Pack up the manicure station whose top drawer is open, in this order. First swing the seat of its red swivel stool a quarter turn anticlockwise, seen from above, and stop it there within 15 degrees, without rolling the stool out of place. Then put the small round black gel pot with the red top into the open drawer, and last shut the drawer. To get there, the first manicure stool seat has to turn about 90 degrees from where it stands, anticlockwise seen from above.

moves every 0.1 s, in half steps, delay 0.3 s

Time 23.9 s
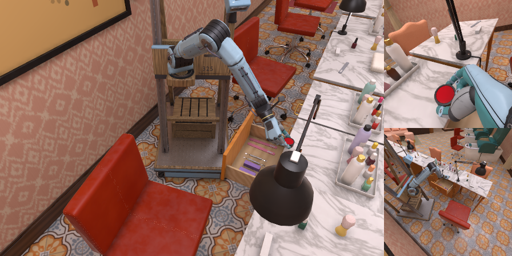C544 R608731469572567479472500404031t515513624i515573625m506545563r490542556l478541551e521623513

R497608553500520500500
R512620534500514500500
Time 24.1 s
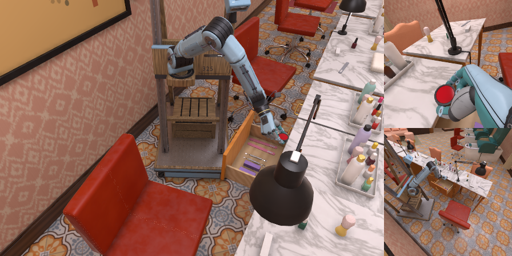C544 R604734478569567473464500407031t515513624i515573625m506545563r490542556l478541551e524621516

R525620519500512500500
R540614500
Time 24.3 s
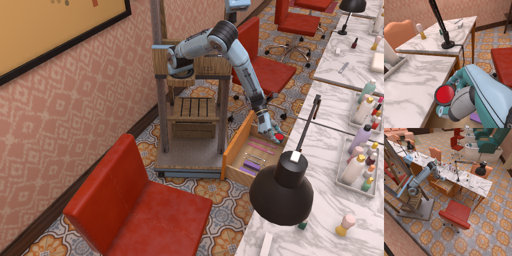C544 R602741483567567469457500410031t515513624i515573625m506545563r490542556l478541551e530625516

R549608487500506500500
R555602475
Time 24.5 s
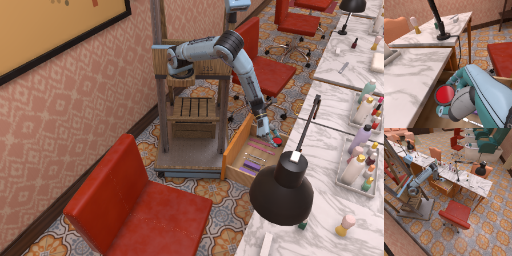C544 R604752486566567466454500411031t515513624i515573625m506545563r490542556l478541551e536634514

R556600474
R547600477
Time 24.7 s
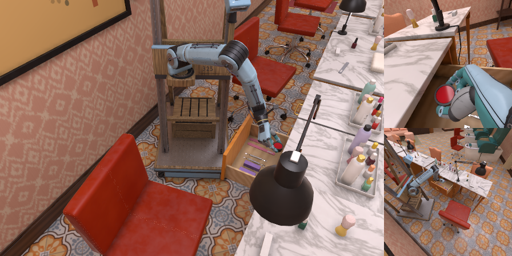C544 R607761486565567464452500412031t515513624i515573625m506545563r490542556l478541551e542644512

R535598480
R521592488
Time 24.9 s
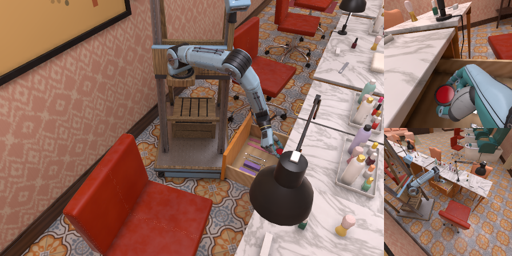C544 R612770483565567464451500413031t515513624i515573625m506545563r490542556l478541551e547653511

R513580494
R505562497
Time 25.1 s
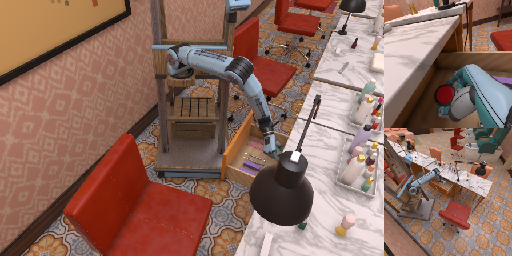C544 R616779481564567464451500413031t515513624i515573625m506545563r490542556l478541551e550662511

R502544499
R501526502
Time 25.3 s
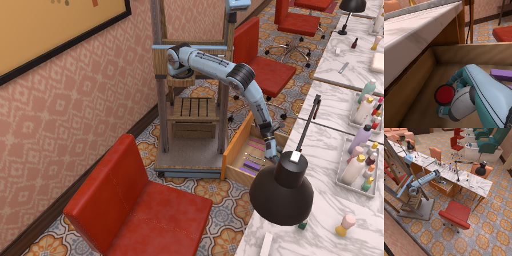C544 R618787480565567464451500413031t515513624i515573625m506545563r490542556l478541551e552670511

R499516503t502516498i502484497
Rt500505499i500495499
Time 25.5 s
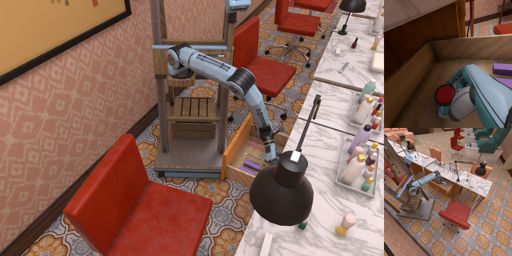C544 R618793480565567464451500413031t515513624i515573625m506545563r490542556l478541551e554678511

Rt500499500i500501500
hold
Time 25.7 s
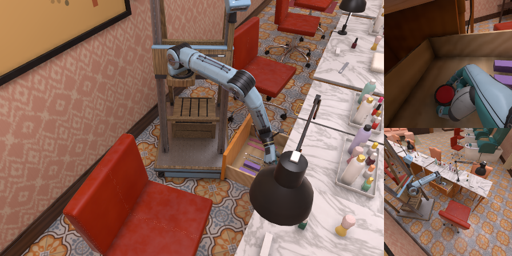C544 R618795480565567464451500413031t515513624i515573625m506545563r490542556l478541551e554679511

Ri500501500
Rt500499500
